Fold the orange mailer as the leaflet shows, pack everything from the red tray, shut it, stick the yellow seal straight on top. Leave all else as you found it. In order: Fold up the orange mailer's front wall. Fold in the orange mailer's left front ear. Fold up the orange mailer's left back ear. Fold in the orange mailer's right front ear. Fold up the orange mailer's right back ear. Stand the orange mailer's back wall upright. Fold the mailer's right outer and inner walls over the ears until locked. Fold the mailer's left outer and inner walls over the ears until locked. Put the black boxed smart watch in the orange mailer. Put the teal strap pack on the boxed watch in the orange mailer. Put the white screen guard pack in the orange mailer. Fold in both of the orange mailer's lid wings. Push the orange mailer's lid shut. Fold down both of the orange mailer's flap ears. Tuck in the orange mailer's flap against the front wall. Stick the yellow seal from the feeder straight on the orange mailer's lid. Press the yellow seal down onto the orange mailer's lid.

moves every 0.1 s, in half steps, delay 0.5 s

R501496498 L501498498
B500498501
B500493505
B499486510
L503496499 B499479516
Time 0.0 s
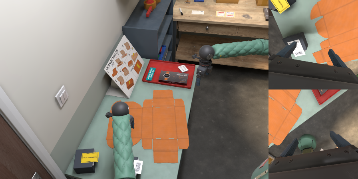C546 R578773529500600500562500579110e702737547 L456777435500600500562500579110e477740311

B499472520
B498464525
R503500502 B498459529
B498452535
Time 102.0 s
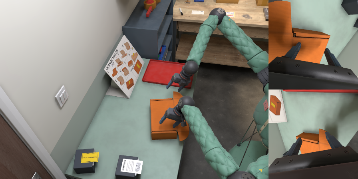C546 R532797534450587501587549509081e623726639 L516800464452588501412452502081e581738344

L552492428495508501500e547506440
L538510432493512500500
L525528443493512500500
L512540465496508500500
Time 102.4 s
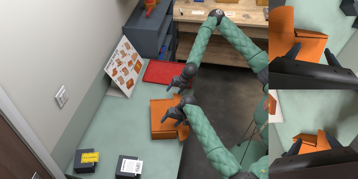C546 R532803533451587500587549509081e622727639 L521795460452587501413452501081e586736338

R501502498 L505542491
R500516488 L502542513
R503530476 L504538525
R502532466 L503534534e466508533
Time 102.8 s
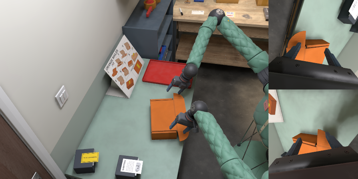C546 R532802533451587500587549509081e622727639 L530796446451587501413451509081e596739325

R502522462502500501500 L504524537
R502512466504502500500 L504510533496498502500
R503506472506504501500 L504506525493496503500
R503504483 L502506515
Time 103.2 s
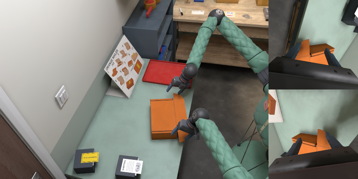C546 R532805532451587500587549509081e619728638 L531805445451587501413451511081e593743326

R502506492500500504500 L500506507
L502504504502500501500
R502502497
hold
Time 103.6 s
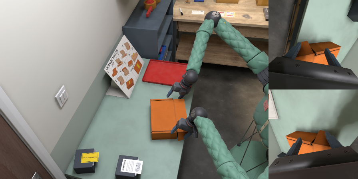C546 R532810525451587502587549510081e613727633 L531810451451587499414451512081e589743331

hold
L501498503
hold
R502498497498502499500
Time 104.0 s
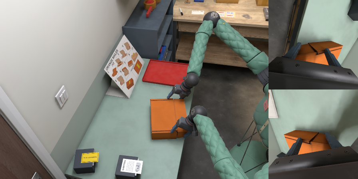C546 R532811524449586504586550511081e611727631 L531811453450586497414450513082e587742334

R502498497499504497500 L503498502501496498500
R504496498502504497500 L503496502498496496500
R504496498500502496500 L503496502501498494500
R502496497497500493500e491500492 L502496504504498493500
L502496504505498496500
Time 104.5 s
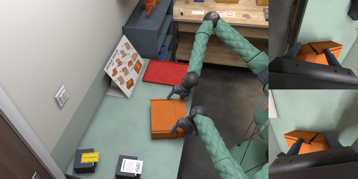C546 R532811524450586504586550511081e611727631 L531811453450586497414450513081e587743334

R502498497497502498500
hold
hold
L502498501
